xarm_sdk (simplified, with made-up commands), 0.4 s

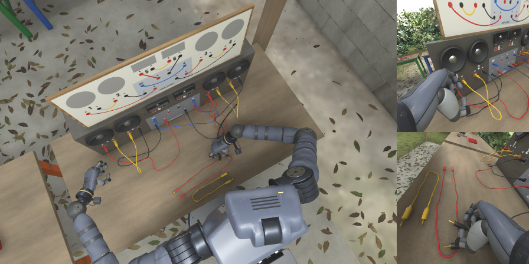R 348 -101 6, -35 6 -94, 33 94 -6, 11, tips 18 28 106, 17 65 108, 6 43 74, -10 40 66, -22 39 60. L 507 418 205, 15 -57 -81, -93 19 -31, 12, tips 17 -28 106, 17 -66 108, 7 -44 74, -10 -40 66, -21 -39 60. Base. Camera 171 118 1355, 25 -13 -96, -47 -88 0
right.set_servo_cartesian([347.9, -101.2, 6.0, -176.1, -20.2, 159.6])
right.set_gripper_position(100)
right.move_thumb(17.5, 28.2, 106.2)
right.move_index(17.4, 65.5, 107.8)
right.move_middle(6.2, 43.4, 74.4)
right.move_ring(-10.1, 40.4, 66.5)
right.move_little(-21.6, 39.0, 59.9)
left.set_servo_cartesian([506.7, 418.0, 204.9, -159.0, -30.1, -112.8])
left.set_gripper_position(103)
left.move_thumb(17.0, -28.2, 106.3)
left.move_index(17.3, -65.8, 108.2)
left.move_middle(6.6, -43.9, 74.1)
left.move_ring(-10.0, -40.3, 65.9)
left.move_little(-21.5, -39.2, 59.7)
base.move(0.0, 0.0, 0.0)

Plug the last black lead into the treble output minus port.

right.set_servo_cartesian([347.0, -100.8, -0.1, -175.6, -20.3, 159.4])
right.set_gripper_position(98)
right.move_thumb(17.5, 28.3, 106.5)
right.move_index(17.2, 65.2, 107.7)
right.move_middle(6.3, 43.9, 74.6)
right.move_ring(-10.4, 40.3, 67.1)
right.move_little(-21.3, 38.9, 59.1)
left.set_servo_cartesian([506.6, 417.9, 205.0, -159.0, -30.1, -112.8])
left.set_gripper_position(102)
left.move_thumb(17.4, -27.9, 106.7)
left.move_index(17.1, -65.6, 108.2)
left.move_middle(6.6, -44.0, 74.2)
left.move_ring(-10.0, -40.3, 65.6)
left.move_little(-20.9, -39.0, 59.3)
base.move(0.1, 0.0, 0.0)
